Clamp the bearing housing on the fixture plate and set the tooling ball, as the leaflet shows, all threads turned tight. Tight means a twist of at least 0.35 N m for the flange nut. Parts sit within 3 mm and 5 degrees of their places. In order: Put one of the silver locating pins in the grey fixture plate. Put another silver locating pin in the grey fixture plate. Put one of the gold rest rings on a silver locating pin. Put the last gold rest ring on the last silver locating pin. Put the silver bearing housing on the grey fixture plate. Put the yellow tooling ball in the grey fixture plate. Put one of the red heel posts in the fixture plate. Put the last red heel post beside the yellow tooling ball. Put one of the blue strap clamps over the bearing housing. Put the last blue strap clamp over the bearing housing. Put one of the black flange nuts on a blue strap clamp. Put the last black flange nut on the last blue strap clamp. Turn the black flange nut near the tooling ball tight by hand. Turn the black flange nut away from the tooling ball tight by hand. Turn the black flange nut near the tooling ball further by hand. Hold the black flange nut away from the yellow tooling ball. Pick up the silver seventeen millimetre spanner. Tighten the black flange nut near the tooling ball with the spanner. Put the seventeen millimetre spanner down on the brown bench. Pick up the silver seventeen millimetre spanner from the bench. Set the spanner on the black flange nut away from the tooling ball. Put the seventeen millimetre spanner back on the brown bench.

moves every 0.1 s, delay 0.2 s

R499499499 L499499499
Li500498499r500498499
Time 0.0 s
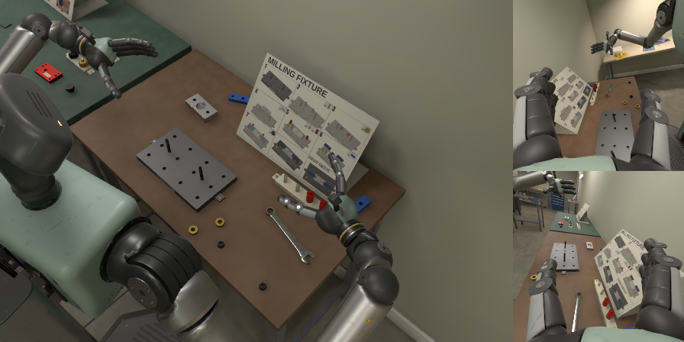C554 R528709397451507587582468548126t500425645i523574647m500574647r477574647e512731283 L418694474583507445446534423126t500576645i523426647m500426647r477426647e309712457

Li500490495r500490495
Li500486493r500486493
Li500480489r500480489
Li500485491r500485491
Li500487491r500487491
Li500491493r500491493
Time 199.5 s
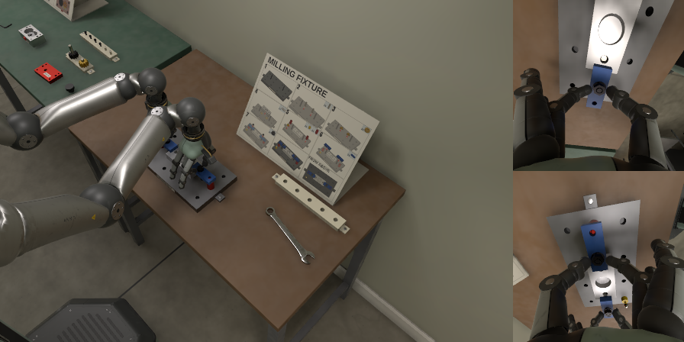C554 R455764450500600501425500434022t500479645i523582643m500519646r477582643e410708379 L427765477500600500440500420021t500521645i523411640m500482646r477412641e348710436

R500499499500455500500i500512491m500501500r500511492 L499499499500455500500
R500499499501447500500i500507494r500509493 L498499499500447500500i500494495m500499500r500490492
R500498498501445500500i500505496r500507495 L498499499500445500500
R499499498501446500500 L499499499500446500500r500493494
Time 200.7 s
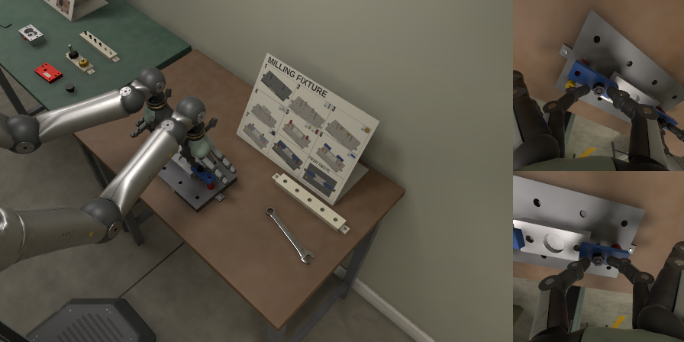C554 R455764450500600500593500464024t500478645i523603629m500520646r477602629e409713372 L427764477501600499599499483025t500522645i523397629m500480647r477400631e348711435

R499499500500449500500 L499499499500449501500
R499500500501467500500m500496500 L499500499500467500500t500499500m500501500
R499501499500487500500t500501499m500498499 L499500499500487500500t500497499i500503503m500505498r500499499
R499501499500498500500t500504498i500497502m500494498r500496503 L498500499500498500500t500494498i500506505m500509497r500502502
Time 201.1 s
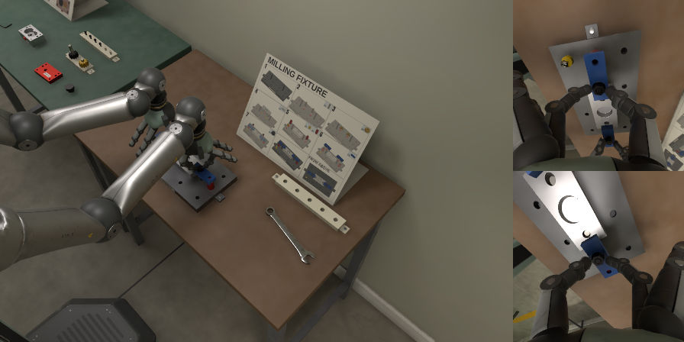C554 R455764450500600500591500543019t500481645i523603629m500517646r477602629e409713373 L427765477500600499580500560018t500519645i523397629m500483647r477400632e352708435

R500500499500506500500i500494505m500493497r500494505 L499499499500506500500r500505504
R500499499500526500500t500505499i500494505m500493498r500494505 L499499499501526500500i500506505r500505504
R500499498500545500500i500494505r500494505 L498499500501545500500i500506505r500505504
R499499498500553500500t500505499i500494505r500494505 L498499500500553500500i500507505r500504503
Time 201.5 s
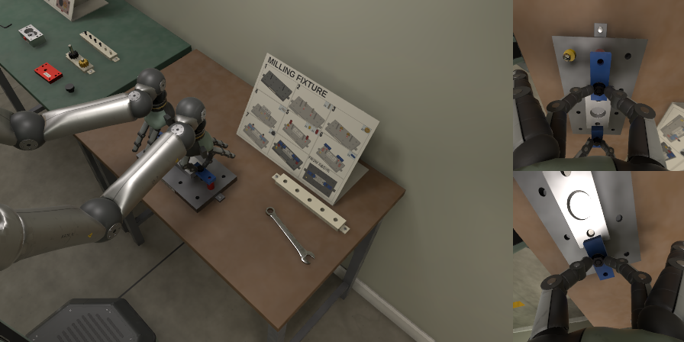C554 R455764451500600500587500550016t500482644i523600632m500516646r477599632e409713373 L427765477501600499575500566014t500517645i523402633m500486646r477403634e352708435

R499499499500555500500i500493505r500493505 L498499500500555499500
R499499499499555500500t500505499r500494504 L499499500500555499500
R499499499499554500500i500497502r500497502 L499499500500554499500i500504502r500501501
R499499499500554499500t500505498i500497502r500497502 L499499500500554499500i500505503
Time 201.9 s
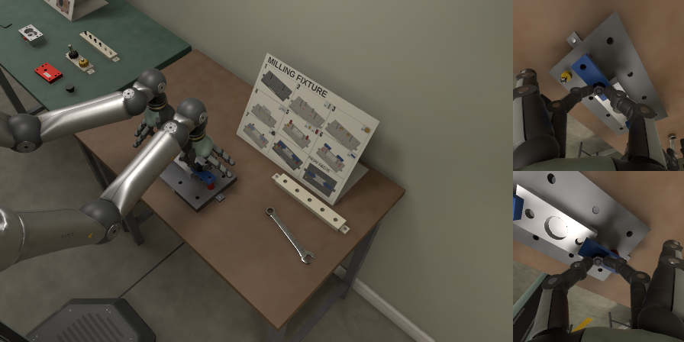C554 R455764450500600501597501477013t500483644i523593637m500514645r477593637e409714372 L427765477500600500600500497014t500517645i523409639m500486646r477408638e349711435

R499499499500554499500i500497502m500494498r500497502e502497503 L499499500500554499500
R499499499499554500500 L499499500500554500500i500505503
R499499499499555500500 L499499500500554500500
R499499499499555500500 L499499500500555499500
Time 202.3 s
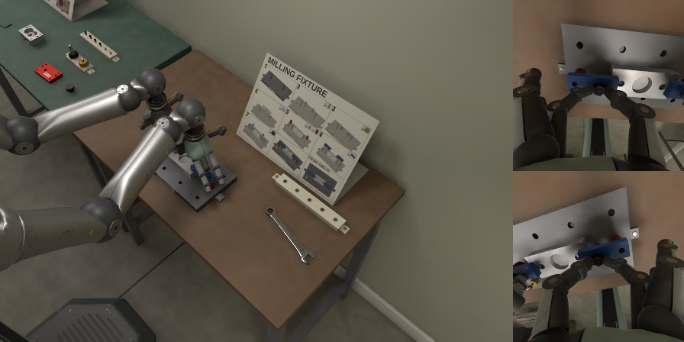C554 R455764450500600501548501412013t500483645i523588640m500514645r477588640e409713373 L427765477500600500565500424014t500517645i523414641m500486646r477410639e347712434

R498499499500555500500e501493509 L499498500500555499500
R498499499499555500500 L500498499500555499500
R499499499499550500500t500504499m500496499 L500499499500550500500t500496499m500505499
R499499499499533500500t500501500m500499500 L499499500500533500500t500499500m500502500
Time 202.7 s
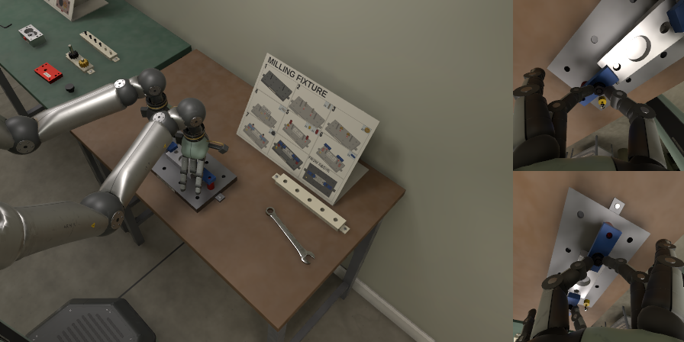C554 R455765450500600501466501406013t500483644i523587641m500514645r477587641e410711375 L427765477500600500486500401014t500518645i523417643m500486646r477410639e347712435

R499498499500513500500t500499500m500501500 L499498499499513500500t500501500m500499500r500499500
R499498499500502500500 L499498499499501500500
R499497499500494499500t500499500m500501500 L499498499500493500500m500499499
R499497499500474499500t500499500 L499498499500475500500t500501500m500499500r500499500
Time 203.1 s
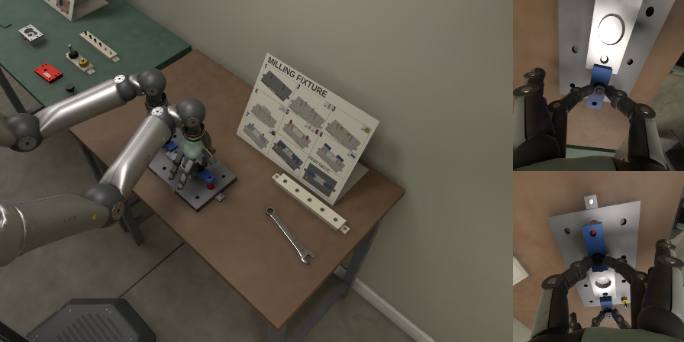C554 R455764450500600501425500434015t500482645i523587641m500515646r477587641e410708379 L427765477500600500440500420016t500519645i523417643m500485647r477410639e348711436

R499498498500455500500t500497500m500502500 L498498499500455500500t500503500m500497500
R500499498500447500500 L498499499500446500500r500501501
R500499498501445500500 L499499499500445500500i500491494m500496500r500496497
R500499499501445500500i500506496m500502500r500507496 L499499500500446501500i500487492r500491493
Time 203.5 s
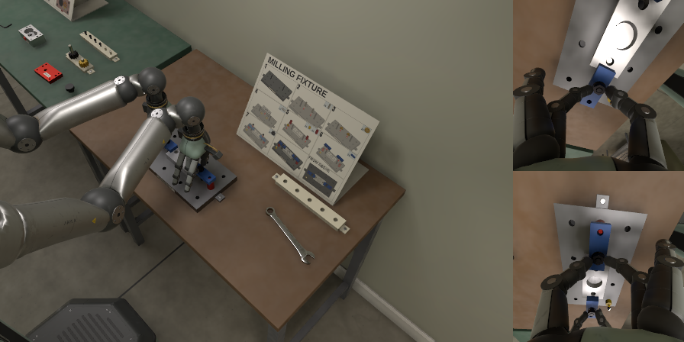C554 R455764450500600500453500412017t500481645i523587641m500516646r477587641e411710376 L427764477500600499472499404018t500520645i523417643m500484646r477409638e347712435

R500499499501445500500t500499500i500509493m500502500r500510493 L499499500500445501500i500487491
R499499499500445500500i500509493m500502500r500510493 L499499499501445501500i500488491r500493494
R499499499500445500500t500499500i500509493r500509493 L498499498501445501500r500493494
R499499500501446500500i500508494m500502501r500507494 L499499499500446500500i500494495r500493494
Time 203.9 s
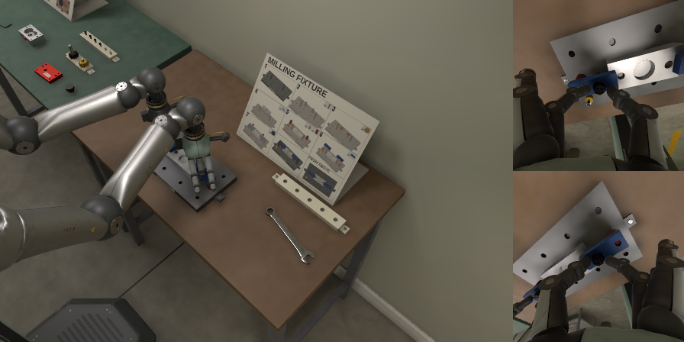C554 R455764450500600500545500411022t500479645i523593637m500519646r477593637e410713373 L427764477501600499562499422024t500522645i523405636m500480646r477404635e347712435

R499499500501445501500i500506495 L499499499500445500500r500493494e505495501
R499499500500446501500r500504496 L499499498500446501500r500496496
R499499499501446500500t500501500i500501499m500498500 L499499498500446501500t500498500i500499499m500501501
R499499499501446500500t500505500m500495500 L500499499500446500500t500494500m500504501
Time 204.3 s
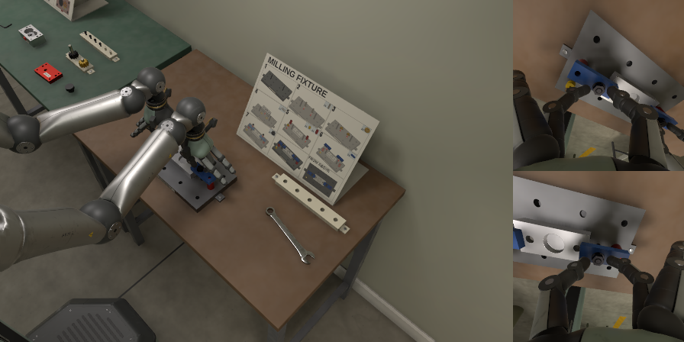C554 R455764450500600500593500463024t500478645i523602630m500520647r477599632e409713372 L427764477501600499599499483024t500522645i523399630m500480646r477399630e348711435

R499499499500449500500m500495500 L499499499500449500500m500504500
R499500500500468500500t500505500m500496500 L499500498500468501500t500498499m500503499
R499502499500487500500t500503499i500501499m500495498r500503497 L499500499500487501500t500495498i500503503m500507497r500503503
R499501499501498500500t500505498i500498502m500491497r500500499 L498500499500498500500t500494498i500506505m500509497r500506505
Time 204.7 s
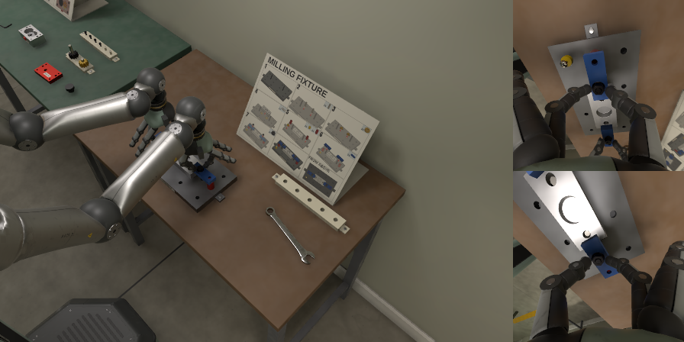C554 R455764450500600500590500543018t500481645i523601631m500517647r477599633e409713373 L427765477501600500580499560019t500519645i523398629m500483647r477397629e352708435

R499500499501507500500i500495504r500497502 L498500499500506500500r500506505
R499499499500526500500t500505498i500494505r500496503 L498500500500526500500i500506505m500507498r500506505
R500499499499545500500i500494505r500497502 L498499500500545500500i500506505r500506505
R499499499499553500500i500494504r500499501 L498499500501554500500i500507505r500507505
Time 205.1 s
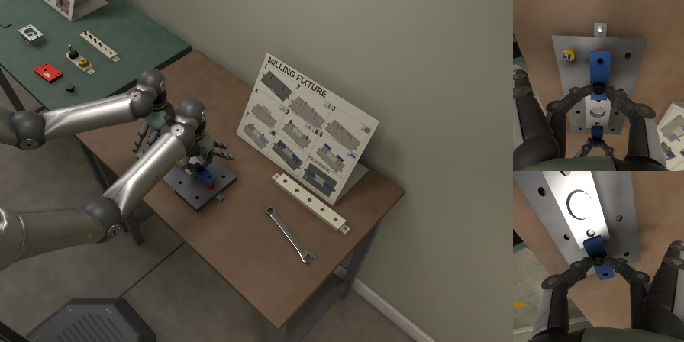C554 R455765450500600501587499549014t500483644i523599633m500514646r477595635e409713372 L427765477501600500575500567015t500518645i523402633m500485646r477402633e353708435

R499499499500554500500i500496503 L498500500500555499500i500505503r500507505
R499499498500555500500 L498499501500555499500r500506504
R499499498499555500500i500497502r500501499 L498499501500554499500i500504502r500506504
R499499499499555499500i500499501 L499500501500554499500i500506504r500504502
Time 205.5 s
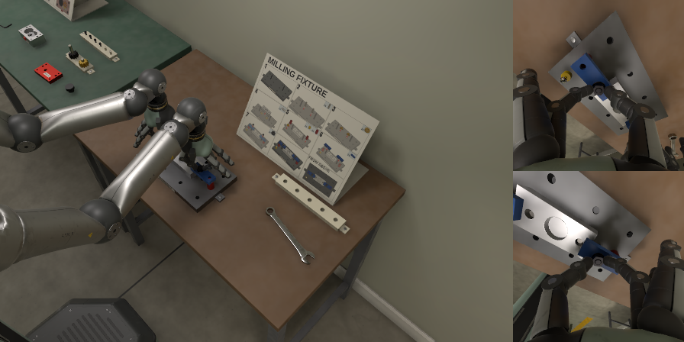C554 R455765450500600501597501477014t500483644i523591638m500514646r477590639e409713372 L427765477500600500600500497015t500518645i523410639m500485646r477409638e349711435

R499499499499555499500e502498503 L499499501500555499500
R498499499500554500500i500499500r500498501 L499499500500555499500i500505503r500502501
R498499499500555500500i500500499r500496502 L499499500500555499500i500502501r500503501
R498499499499555500500i500499500m500494498 L499499500500555499500
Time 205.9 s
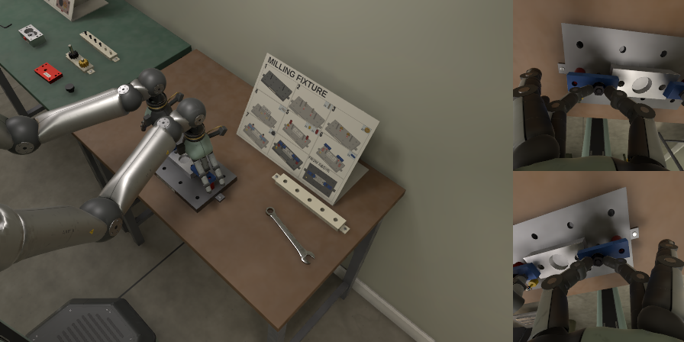C554 R455765450500600500548500412014t500482644i523590639m500514646r477591639e409713373 L427765477500600500565500424016t500518645i523414642m500485646r477415642e347712435

R498499499499555500500i500496502r500496502 L500499500500555499500t500494498m500506498r500503501
R498499500499554500500i500493504r500495502 L500499499500554500500
R498498500499551500500t500504499i500495503m500495498r500497502 L499499499500550500500t500495499i500501500m500504499e506492508
R499498499500532499500t500501500i500501499m500498500r500501500 L499499500500532499500t500499500i500501500m500501500
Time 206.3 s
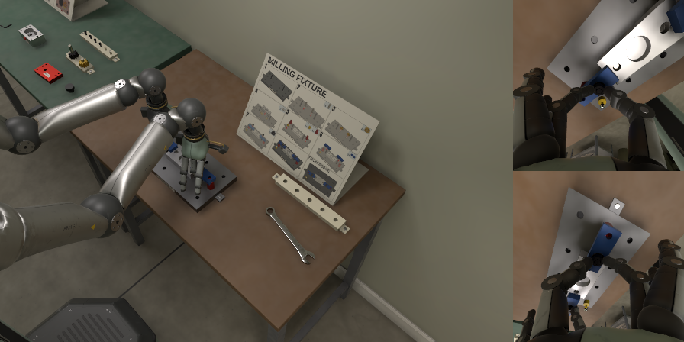C554 R455765450500600501467501406014t500482644i523589640m500514646r477586641e410711375 L427765477500600500486500401013t500517645i523417643m500487646r477418643e347712435

R499499499500513499500t500499500i500505497m500501500r500503498 L499499500500513499500t500501500i500499500m500499500r500499500
L499499499500503500500i500499500
Rt500499500 Lt500501500m500499500
R499499499t500499500m500501500 Lt500501500m500499500
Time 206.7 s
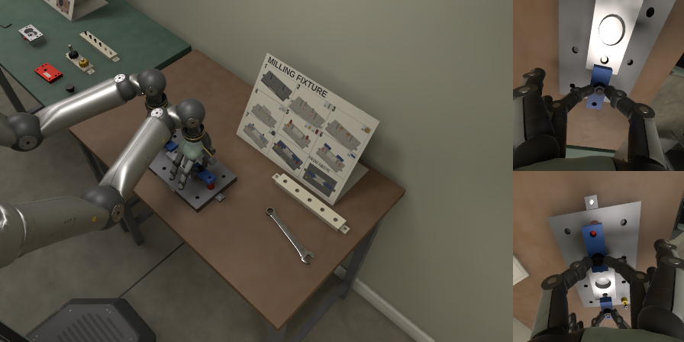C554 R455765450500600501425501434015t500482645i523586641m500515647r477585642e410709378 L427765477501600500440501420015t500518645i523417643m500486646r477418643e348711436

Rt500497500m500503500r500501500 Lt500504500m500497500
Rm500503500
Ri500503498m500503500r500503499 Li500498499m500497500r500498499
R499498499t500499500i500508495m500503500r500509494 L499498499i500490493m500498500r500489493
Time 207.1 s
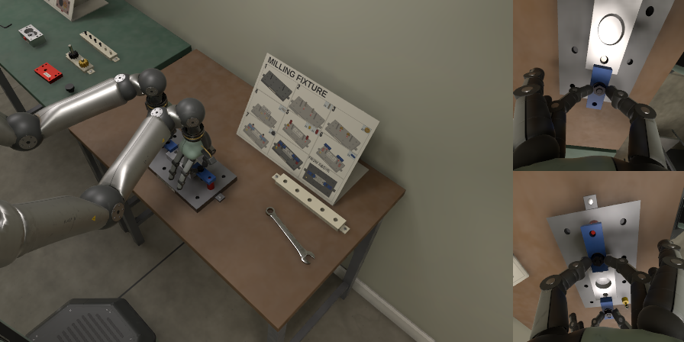C554 R455765450500600501425501434020t500479645i523589639m500517647r477587640e410708378 L427765477500600500440500420019t500520645i523416643m500484646r477418643e348711436

R499497499500498500500i500510493r500511492 L499497499500498500500i500486490m500498501r500487491
R499496499500492500500i500509493r500511492 L499497499500492500500i500486490r500487491
R500497498500473500500i500506495r500508494 L499498499500473500500i500490492r500490493
R500499498500454500500i500504496r500505496 L498499499500454500500i500494495m500499500
